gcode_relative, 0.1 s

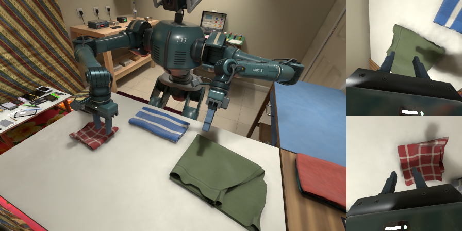R 559 -68 823, 13 -3 -99, -3 -100 3, 42. L 451 300 901, 58 0 -81, -81 -1 -58, 50. Base. Camera 889 336 1275, -73 -27 -62, -40 91 7

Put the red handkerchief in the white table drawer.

T1 G91 G1 X-0.4 Y-0.1 Z-2.5 A0.0 B0.2 C-0.3 S41.9
